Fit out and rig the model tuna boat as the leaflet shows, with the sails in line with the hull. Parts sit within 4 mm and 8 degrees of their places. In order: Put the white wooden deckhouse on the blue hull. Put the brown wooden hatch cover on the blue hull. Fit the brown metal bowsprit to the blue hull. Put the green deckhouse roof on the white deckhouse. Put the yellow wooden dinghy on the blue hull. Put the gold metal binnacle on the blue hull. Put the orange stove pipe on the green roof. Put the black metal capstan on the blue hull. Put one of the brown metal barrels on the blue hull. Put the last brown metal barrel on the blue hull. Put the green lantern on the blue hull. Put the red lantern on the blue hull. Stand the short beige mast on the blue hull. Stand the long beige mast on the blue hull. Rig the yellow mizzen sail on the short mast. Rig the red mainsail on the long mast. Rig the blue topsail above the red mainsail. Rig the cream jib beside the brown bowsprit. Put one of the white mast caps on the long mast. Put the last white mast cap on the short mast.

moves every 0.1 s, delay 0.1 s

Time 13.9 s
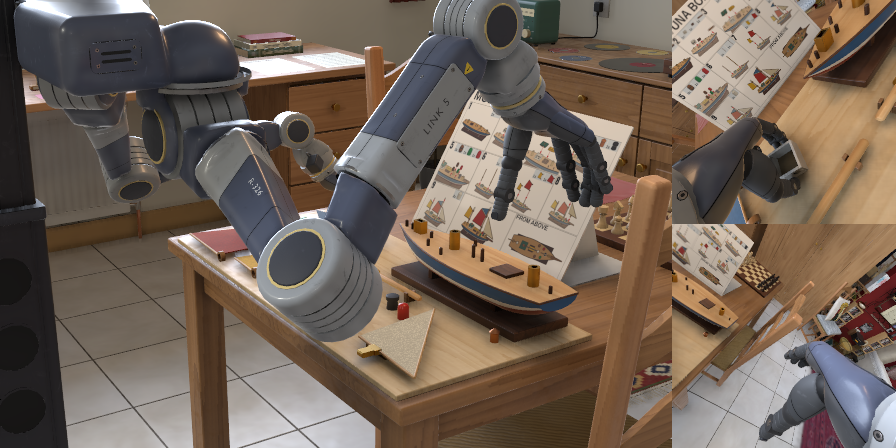C519 R557583516500600500585500553096t515488623i521606624m504606625r487607622l472604602e496585462 L508655691500600499401500486047t515484625i524423625m506423625r490460566l478461560e409616668

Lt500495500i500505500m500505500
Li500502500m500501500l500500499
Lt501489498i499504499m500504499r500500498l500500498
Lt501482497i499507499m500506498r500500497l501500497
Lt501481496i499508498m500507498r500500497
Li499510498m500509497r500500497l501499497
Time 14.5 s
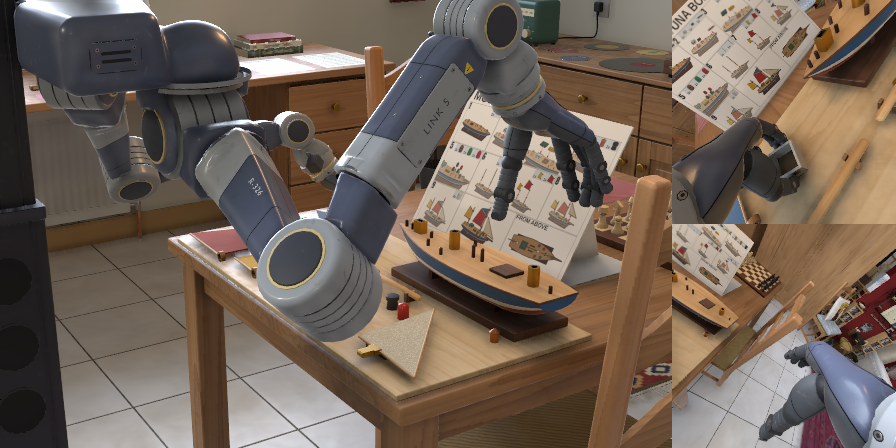C519 R557583516500600500585500553096t515488623i521606624m504606625r487607622l472604602e496585462 L508655691500600499401500486041t515482624i524426625m506425625r490460563l479461558e409616668

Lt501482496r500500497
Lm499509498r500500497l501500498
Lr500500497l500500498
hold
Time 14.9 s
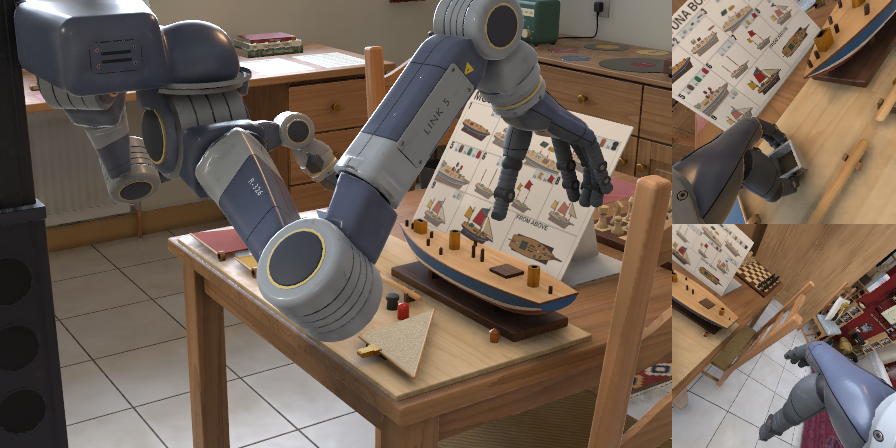C519 R557583516500600500585500553096t515488623i521606624m504606625r487607622l472604602e496585462 L508655691500600499401500486041t515482624i524426625m506426625r490460560l479460555e409616668

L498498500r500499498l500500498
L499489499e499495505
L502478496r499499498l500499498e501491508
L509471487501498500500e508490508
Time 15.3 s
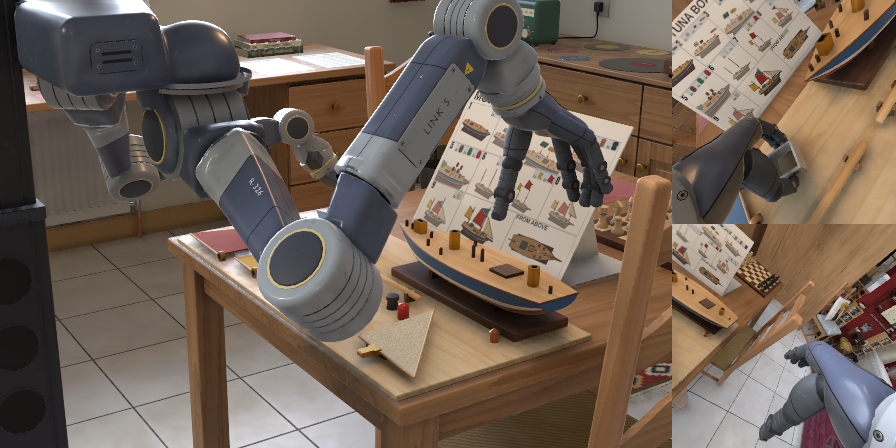C519 R557583517500600500585500553096t515488623i521606624m504606625r487607622l472604602e496585462 L508652691500600499401500486041t515482624i523426625m506426625r490459558l479460552e408615669

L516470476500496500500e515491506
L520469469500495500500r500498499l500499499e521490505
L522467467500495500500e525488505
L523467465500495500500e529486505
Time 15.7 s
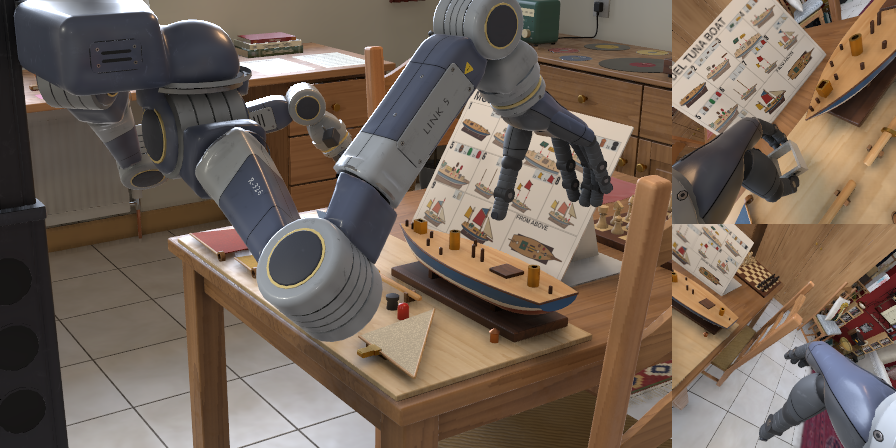C519 R557583516500600500585500553096t515488623i521606624m504606625r487607622l472604602e496585462 L515639680500600500402500480041t515482624i523426625m506426625r490458556l478459551e414611672

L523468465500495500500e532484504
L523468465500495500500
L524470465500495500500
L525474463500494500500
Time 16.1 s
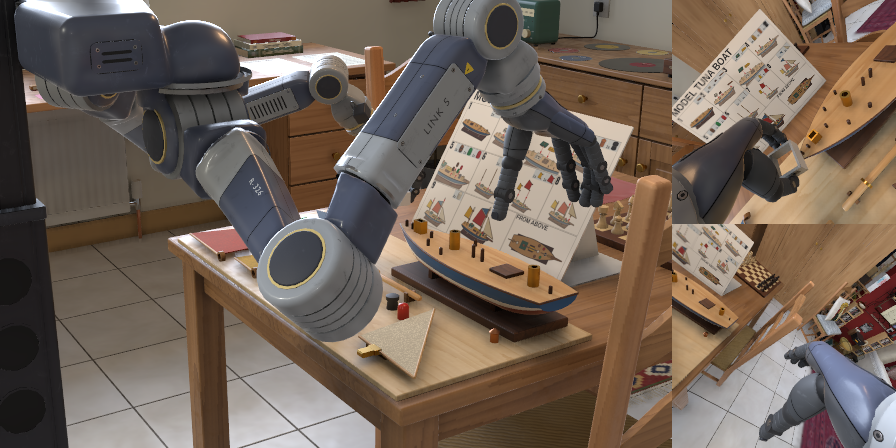C519 R557583516500600500585500553096t515488623i521606624m504606625r487607622l472604602e496585462 L526626665500600500404500472041t515482624i523426625m506426625r490457556l478458551e427604673

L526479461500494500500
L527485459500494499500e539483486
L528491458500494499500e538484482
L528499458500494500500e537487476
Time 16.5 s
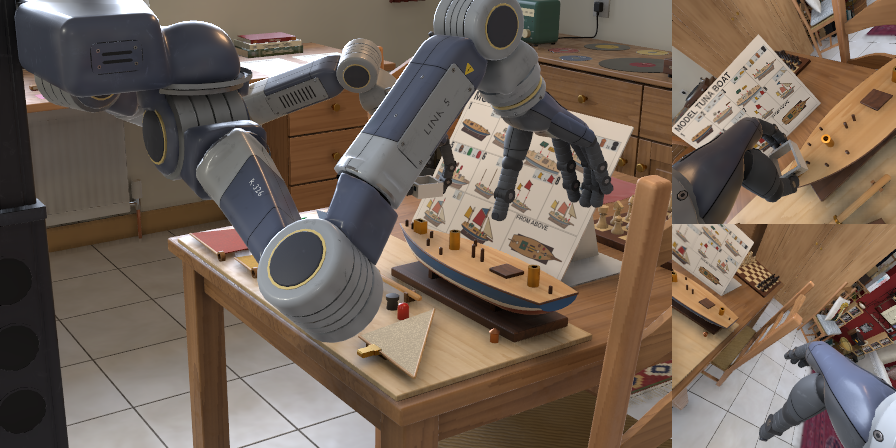C519 R557583516500600500585500553096t515488623i521606624m504606625r487607622l472604602e496585462 L538618648500600500407500464041t515482624i523426625m506426625r490457556l478458551e444597669

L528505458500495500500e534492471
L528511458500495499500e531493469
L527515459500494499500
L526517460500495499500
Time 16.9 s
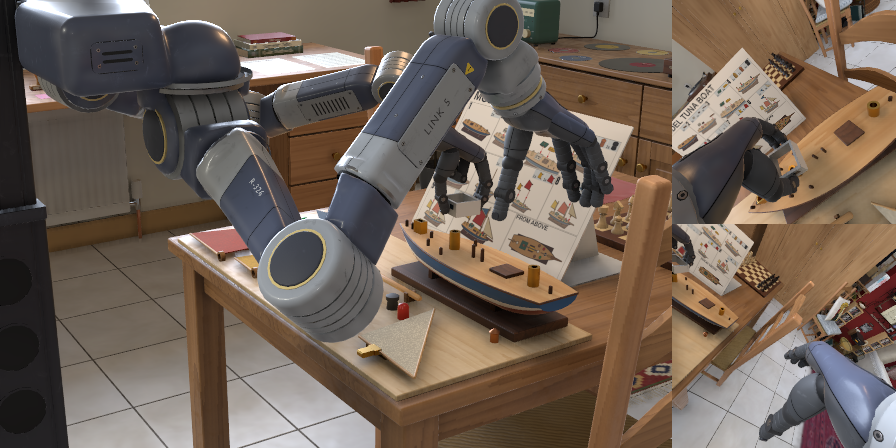C519 R557583516500600500585500553096t515488623i521606624m504606625r487607622l472604602e496585462 L551621629500600500410500456041t515482624i523426625m506426625r490457556l478458551e459592657

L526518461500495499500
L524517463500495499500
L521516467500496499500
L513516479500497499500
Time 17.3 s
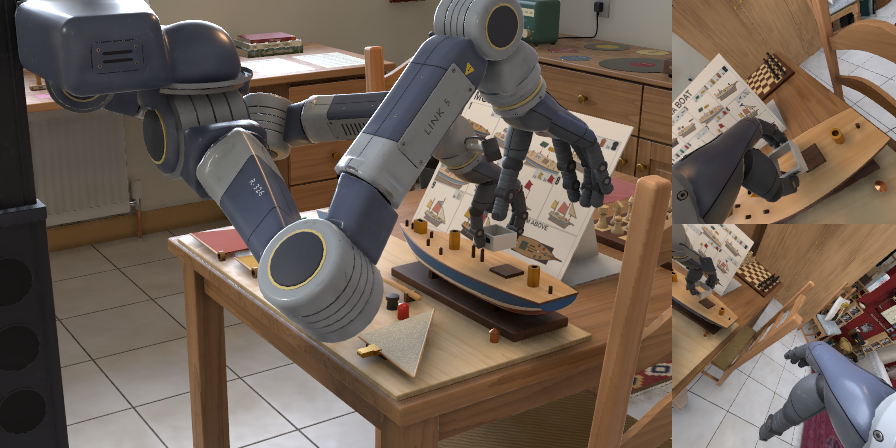C519 R557583516500600500585500553096t515488623i521606624m504606625r487607622l472604602e496584462 L562629612500600500414499449041t515482624i523426625m506426625r490457556l478458551e470590640

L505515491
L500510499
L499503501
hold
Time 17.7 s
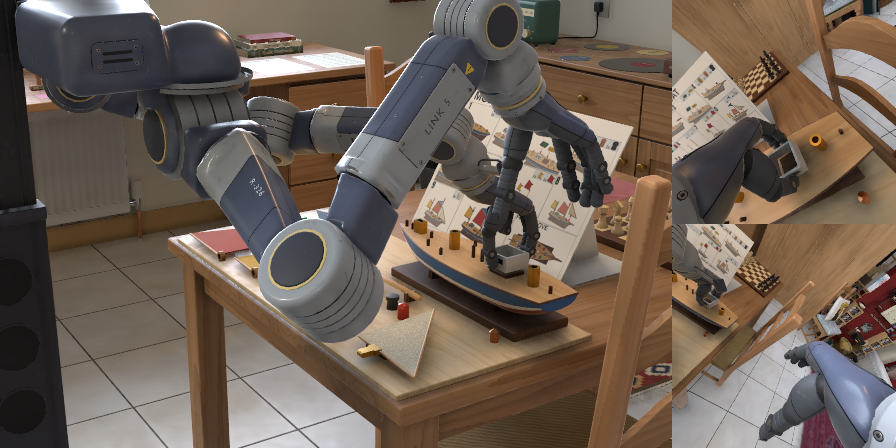C519 R557583516500600500585500553096t515488623i521606624m504606625r487607622l472604602e496584462 L565634608500600500415500447041t515482624i523426625m506426625r490457556l478458551e473590632

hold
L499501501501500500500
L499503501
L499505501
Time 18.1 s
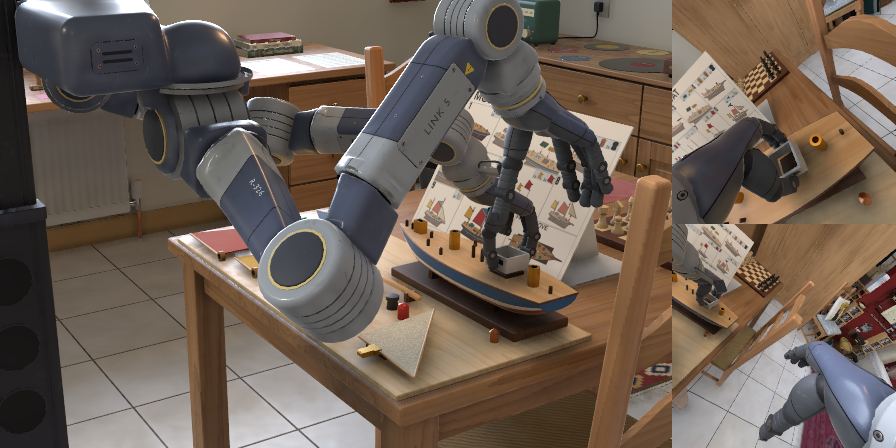C519 R557583516500600500585500553096t515488623i521606624m504606625r487607622l472604602e496584462 L566635608500600501415500447041t515482624i523426625m506426625r490457556l478458551e473590632

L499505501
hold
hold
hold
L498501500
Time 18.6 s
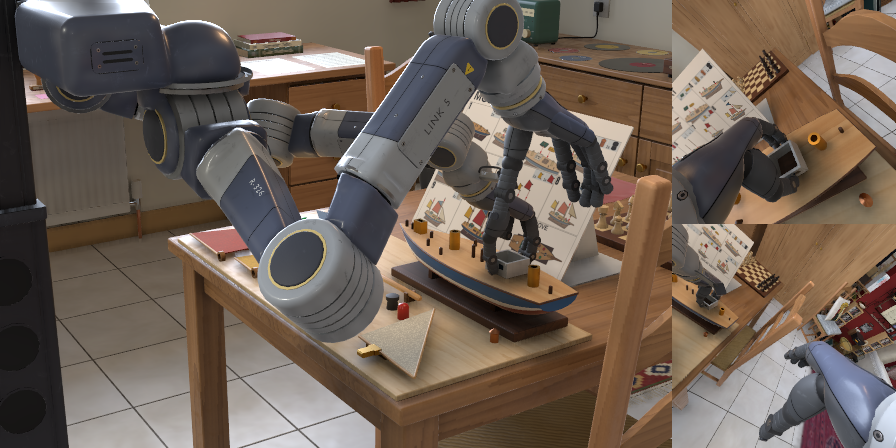C519 R557583516500600500585500553096t515488623i521606624m504606625r487607622l472604602e496584462 L566637608500600501415500447041t515482624i523426625m506426625r490457556l478458551e472591631

L498502500t500487498i500507499m500507498
Lt500495500i500502500m500502500
Lt500501500i500499500m500499500
Lt500502500i500498500m500498500
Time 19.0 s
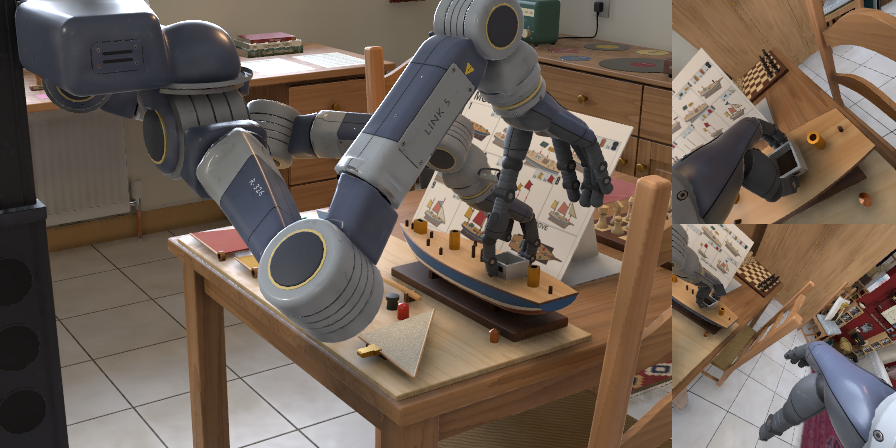C519 R557583516500600500585500553096t515488623i521606624m504606625r487607622l472604602e496584462 L566637608500600501415500447042t515483624i524425625m506425625r490457556l478458551e472591631

Lt500503500i500497500m500497500
Lt500504500i500496500m500496500
Li500496500m500496500r500502504l500501504
Lt501503500r500501504l500501503
Lt501501500r500502507l501502505
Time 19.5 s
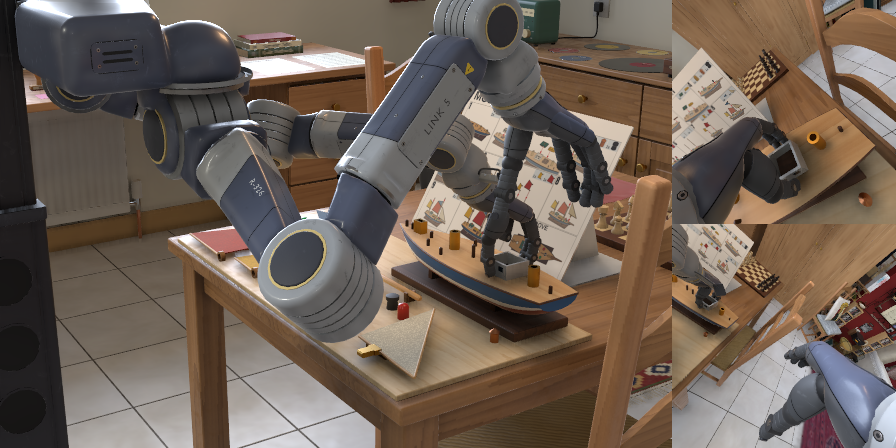C519 R557583516500600500585500553096t515488623i521606624m504606625r487607622l472604602e496584462 L566637608500600501415500447051t514487624i524421625m506420625r490458557l478459552e472591631

Ll500500503
Lr500500504l500499503
Lr500500502l500500502
Lr500500502
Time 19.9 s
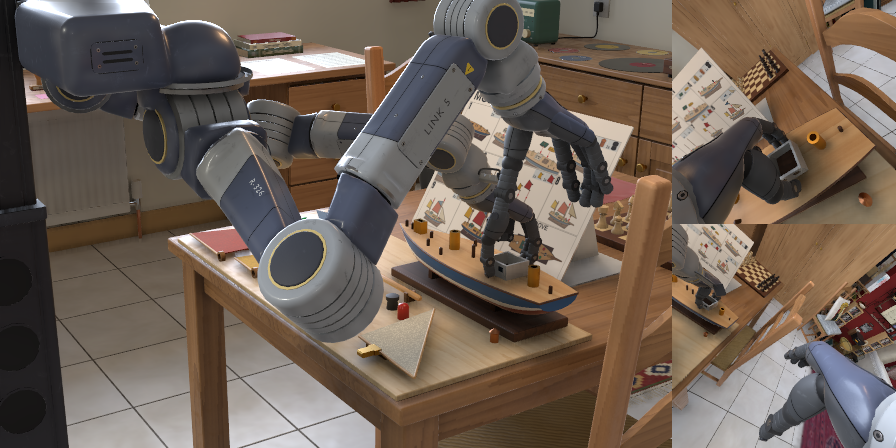C519 R557583516500600500585500553096t515488623i521606624m504606625r487607622l472604602e496584462 L566637608500600501415500447053t515488624i524420625m506419625r490460564l478460557e472591631

hold
Lr500500501l501500501
L499498500
L499492500e502494501
L498485500t500499500l500501501e503491503
L498479501
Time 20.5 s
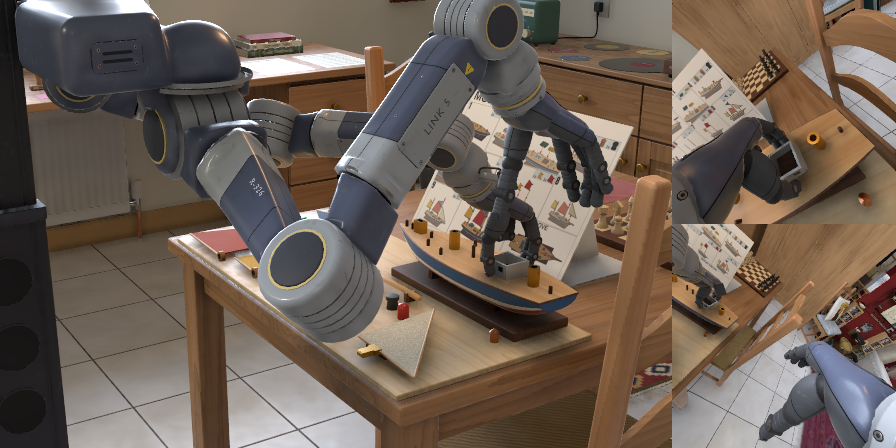C519 R557583516500600500585500553096t515488623i521606624m504606625r487607622l472604602e496585462 L566636608500600501415500448053t515488624i524420625m506419625r490460566l479460559e473590632

L496478502500501500500
L484482506500502500500
L470488511500503500500
L459495516500504500500
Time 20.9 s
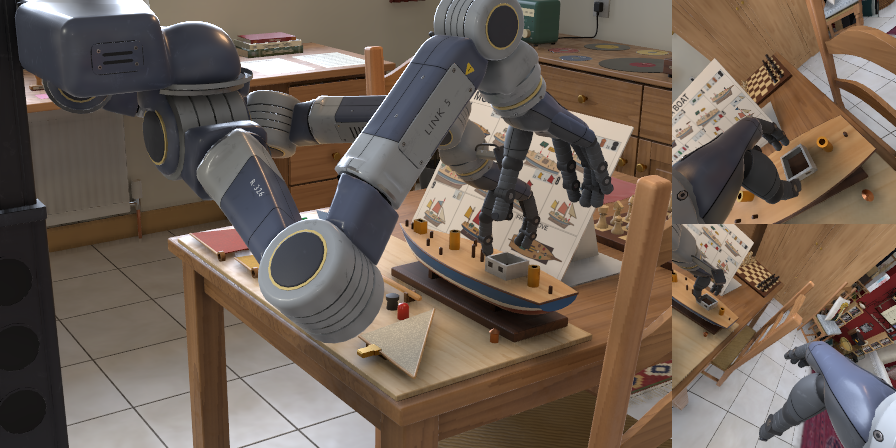C519 R557583516500600500585500553096t515488623i521606624m504606625r487607622l472604602e496584462 L563628609500600501414501449053t515487624i524420625m506419625r490460566l478461559e472588636

L454499519500505500500t500499500i500501500m500501500
L452504519500505501500e469520535
L451508518500505501500e466520531
L452514517499505501500e462523526
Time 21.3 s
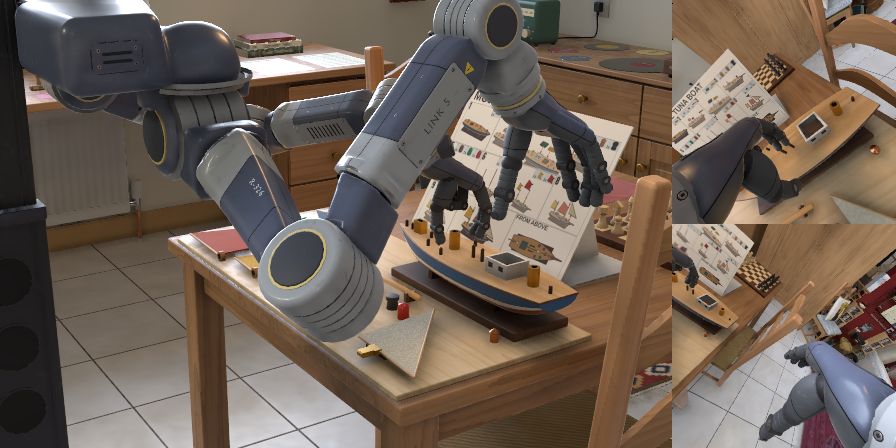C519 R557583516500600500585500553096t515488623i521606624m504606625r487607622l472604602e496585462 L545627617501600501411501455052t515487624i524420625m506420625r490460566l478461559e460598652

L454518517499505501500e459524521
L455521517500505501500t500499500e456524517
L457523516500505501500e454524513
L461524515500504501500t500495500i500503500m500503500r500500499l500500499e455522509
